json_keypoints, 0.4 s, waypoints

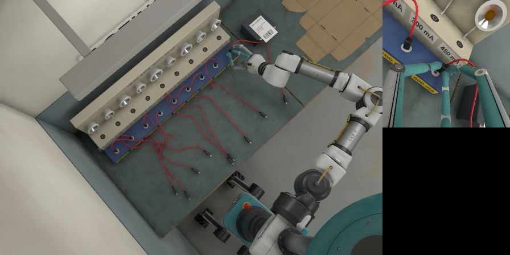R 645 -520 85, 83 -11 -55, 0 -98 20, 5, tips 0 -16 197, -1 3 198, -6 2 200. Base. Camera 381 68 1525, 12 -13 -98, -76 -64 0
{"arm": {"points": [545.1, -507.0, 150.4, 644.7, -507.9, 82.4, 644.8, -532.3, 87.4], "thumb": [0.0, -16.3, 197.0], "index": [-0.6, 3.5, 198.3], "middle": [-6.5, 1.8, 200.4]}, "base": [0.0, 0.0, 0.000]}

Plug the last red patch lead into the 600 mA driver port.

{"arm": {"points": [545.4, -503.8, 144.2, 644.6, -485.5, 70.0, 644.9, -554.8, 87.7], "thumb": [0.0, 11.2, 186.6], "index": [-37.0, -20.6, 174.0], "middle": [36.7, -21.2, 173.2]}, "base": [0.0, 0.5, 0.000]}
